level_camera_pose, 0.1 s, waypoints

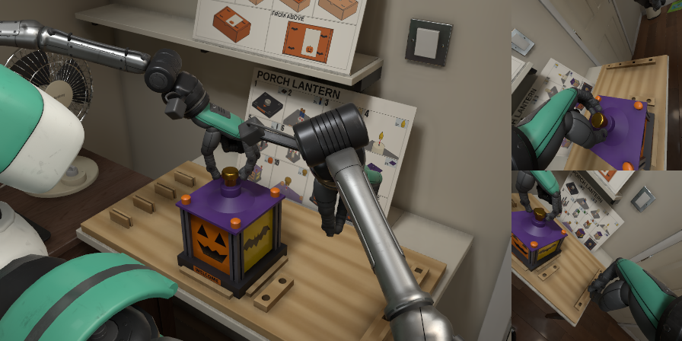R 107 440 580, -1 100 0, 42 0 91, 0, tips 15 40 123, 23 47 125, 6 49 124, -10 42 61, -21 40 54. L -49 490 807, -1 100 -1, -99 -1 -12, 35, tips 15 -22 124, 24 -72 125, 6 -72 125, -10 -39 65, -21 -39 59. Base. Camera 1556, 0 52 86, 100 0 0
R527610395499600500542500591000t500500500i500500500m500500500r500500500l500500500 L488622452499600499401499488035t500500500i500500500m500500500r500500500l500500500 B500500500

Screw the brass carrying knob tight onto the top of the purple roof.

R527610395499600501543500590000t499503500i500503500r500500499l500500499 L488622452500600500439500421035r500499501l501500500
